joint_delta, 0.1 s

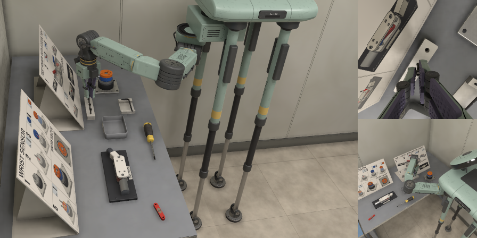R joints -66 101 83 113 77 91 12, 667 60 74, 0 0 -100, -87 -50 0, 5. Torso joints 588. Base. Camera 815 1570 1075, -28 -76 -59, -96 27 11

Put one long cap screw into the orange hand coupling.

R502540469484450518380495 B500500500
